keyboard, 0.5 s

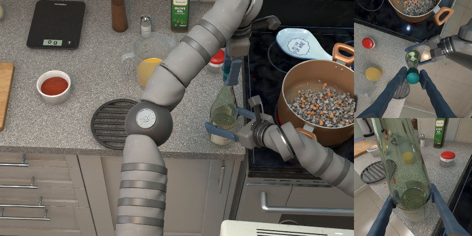R 148 1312 909, -58 52 63, 73 -1 68, 78. L 151 1105 905, 0 100 1, 11 1 -99, 31. Camera 1394, 1 82 57, 100 -2 0

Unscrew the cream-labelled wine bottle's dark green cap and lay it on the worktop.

R> x10 L> q53 x31
